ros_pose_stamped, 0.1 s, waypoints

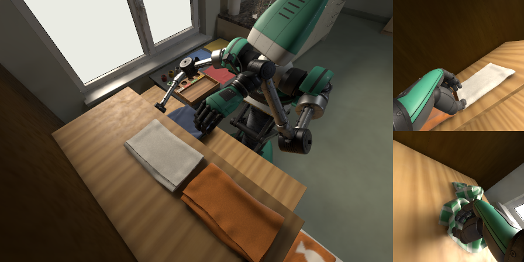R 614 -463 17, 11 -7 -99, 80 -59 13, 17, tips 15 32 123, 21 63 125, 4 66 125, -12 62 122, -28 64 109. L 586 38 514, 42 -18 -89, -89 10 -44, 28, tips 15 -25 124, 21 -68 125, 4 -68 126, -13 -69 121, -27 -71 109. Base. Camera 830 275 949, -39 -44 -81, -69 72 -6
right_pose: {position: {x: 0.6140, y: -0.4634, z: 0.0172}, orientation: {x: 0.891, y: 0.449, z: 0.034, w: 0.057}}
right_gripper: {position: 0.0175}
right_thumb: {thumb_x: 0.0154, thumb_y: 0.0323, thumb_z: 0.1234}
right_index: {index_x: 0.0208, index_y: 0.0635, index_z: 0.1245}
right_middle: {middle_x: 0.0041, middle_y: 0.0662, middle_z: 0.1248}
right_ring: {ring_x: -0.0122, ring_y: 0.0617, ring_z: 0.1219}
right_little: {little_x: -0.0280, little_y: 0.0635, little_z: 0.1091}
left_pose: {position: {x: 0.5860, y: 0.0381, z: 0.5140}, orientation: {x: -0.638, y: 0.733, z: -0.213, w: 0.102}}
left_gripper: {position: 0.0282}
left_thumb: {thumb_x: 0.0153, thumb_y: -0.0250, thumb_z: 0.1240}
left_index: {index_x: 0.0207, index_y: -0.0681, index_z: 0.1251}
left_middle: {middle_x: 0.0043, middle_y: -0.0682, middle_z: 0.1256}
left_ring: {ring_x: -0.0129, ring_y: -0.0690, ring_z: 0.1214}
left_little: {little_x: -0.0274, little_y: -0.0710, little_z: 0.1089}
base: {forward: 0.0000, left: 0.0000, turn_left: 0.000}

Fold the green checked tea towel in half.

right_pose: {position: {x: 0.6143, y: -0.4647, z: 0.0153}, orientation: {x: 0.896, y: 0.442, z: 0.019, w: 0.031}}
right_gripper: {position: 0.0178}
right_thumb: {thumb_x: 0.0151, thumb_y: 0.0308, thumb_z: 0.1235}
right_index: {index_x: 0.0208, index_y: 0.0638, index_z: 0.1246}
right_middle: {middle_x: 0.0041, middle_y: 0.0658, middle_z: 0.1248}
right_ring: {ring_x: -0.0122, ring_y: 0.0607, ring_z: 0.1219}
right_little: {little_x: -0.0280, little_y: 0.0617, little_z: 0.1091}
left_pose: {position: {x: 0.5860, y: 0.0382, z: 0.5133}, orientation: {x: -0.638, y: 0.733, z: -0.212, w: 0.102}}
left_gripper: {position: 0.0285}
left_thumb: {thumb_x: 0.0152, thumb_y: -0.0245, thumb_z: 0.1241}
left_index: {index_x: 0.0207, index_y: -0.0680, index_z: 0.1251}
left_middle: {middle_x: 0.0042, middle_y: -0.0682, middle_z: 0.1256}
left_little: {little_x: -0.0273, little_y: -0.0710, little_z: 0.1089}
base: {forward: -0.0002, left: 0.0002, turn_left: 0.000}
